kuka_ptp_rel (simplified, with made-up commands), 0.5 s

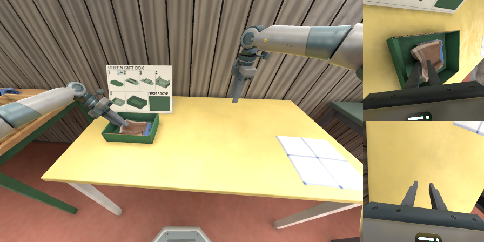R joints 116 36 -111 81 -69 88 -50, 685 -270 183, 0 0 -100, -100 -1 0, 36. L joints 82 59 -85 84 122 -76 15, 630 320 40, -4 -61 -79, -6 -79 62, 22. Torso joints 555. Base. Head 0 41. Camera 140 1 508, 75 0 -66, 0 -100 0

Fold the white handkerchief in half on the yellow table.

L: PTP_REL {A1 1.24, A2 0.28, A3 0.66, A4 -0.51, A5 0.39, A6 -1.89, A7 0.35}
